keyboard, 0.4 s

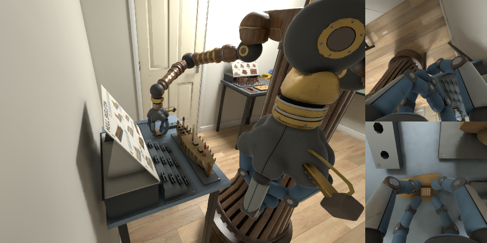R -133 619 957, 0 100 0, -37 0 -93, 39, tips 0 -29 179, 29 0 179, 0 29 179, -29 0 179. L 161 288 213, 1 100 0, -73 1 -68, 5, tips 0 17 166, -25 0 113, -1 -7 177, 15 0 151. Base. Camera 645, 2 49 87, 100 -4 0

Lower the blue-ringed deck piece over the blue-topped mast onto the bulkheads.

R> x14 thumb 0 7 0 index -7 0 0 middle 0 -8 0 ring 7 -1 0 L> thumb 0 1 4
